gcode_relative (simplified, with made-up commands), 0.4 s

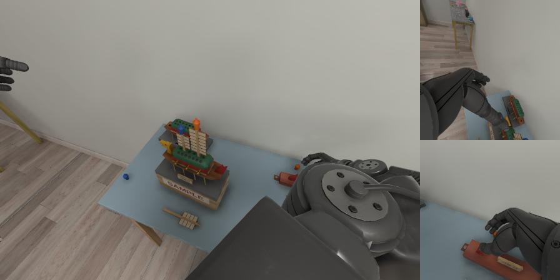R 143 -568 121, 48 31 -82, 49 -87 -4, 28, tips 13 19 105, 20 59 105, 5 60 105, -8 34 56, -18 32 50. L 520 4 541, 10 -81 -58, -88 -35 33, 81, tips 13 10 103, 18 -89 104, 3 -90 105, -11 -90 102, -24 -88 86. Base. Head -42 47. Camera 110 -54 667, 51 -45 -73, -67 -75 0

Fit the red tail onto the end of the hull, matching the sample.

T1 G91 G1 X-1.4 Y-0.6 Z-31.3 A-0.9 B-0.5 C-1.4 S27.7
